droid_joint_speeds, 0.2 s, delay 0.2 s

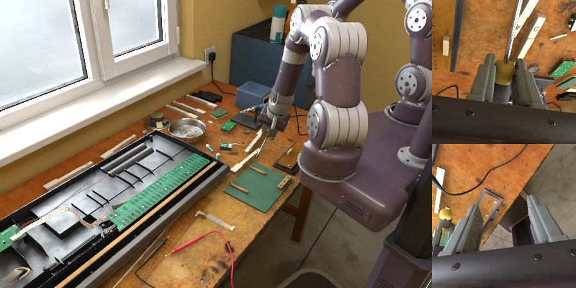R joints 16 15 23 96 0 45 -163, 432 -293 1041, 0 0 -100, -54 -84 0, 60. L joints -31 28 50 84 -2 -5 -30, 439 -41 860, 33 -21 -92, 86 47 21, 26. Torso joints 751. Base. Camera -272 793 1553, 63 -52 -57, -62 -79 4

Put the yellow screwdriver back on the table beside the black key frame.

[0.00, -0.05, 0.11, -0.06, 0.00, 0.01, 0.00, 0.36, -0.12, 0.82, -0.78, -0.32, 0.12, 0.83, -0.40, 0.83, 0.003, 0.000, 0.000, 0.00]
